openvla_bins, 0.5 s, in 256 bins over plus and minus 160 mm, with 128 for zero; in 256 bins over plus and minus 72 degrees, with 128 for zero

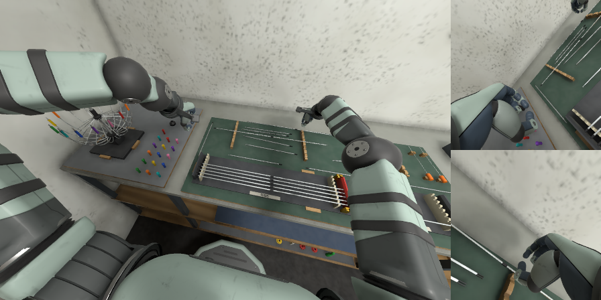R 376 -128 732, -10 59 80, 38 -72 58, 3, tips 14 28 91, 15 50 92, 5 37 62, -9 34 55. L -117 -82 511, 0 62 79, -21 77 -60, 2, tips 14 -29 91, 15 -51 92, 5 -37 62, -8 -34 55. Base. Head 12 52. Camera 557, 0 -61 -79

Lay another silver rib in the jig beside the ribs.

127 134 133 128 128 128 9 128 128 128 128 128 128 128 128 128 128 128 128 128 128 128 128 128 128 8 128 128 128 128 128 128 128 128 128 128 128 128 128 128 128 128 128
